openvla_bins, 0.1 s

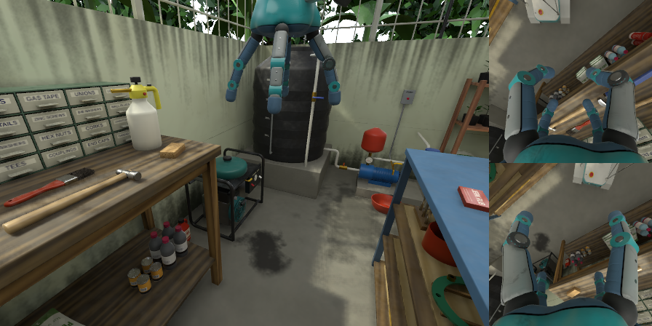R 51 -96 311, 0 91 41, -97 -9 21, 126, tips 0 -73 123, 73 0 123, 0 73 123, -73 0 123. L -326 34 164, 0 92 40, -39 36 -85, 64, tips 0 39 123, 39 0 123, 0 -39 123, -38 0 123. Base. Head -22 24. Camera 395, 0 -91 -41

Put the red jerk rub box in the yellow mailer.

128 128 128 128 128 128 255 128 128 128 128 128 128 128 128 128 128 128 128 128 128 128 128 128 128 130 128 128 128 128 128 128 128 128 128 128 128 128 156 129 118 128 128
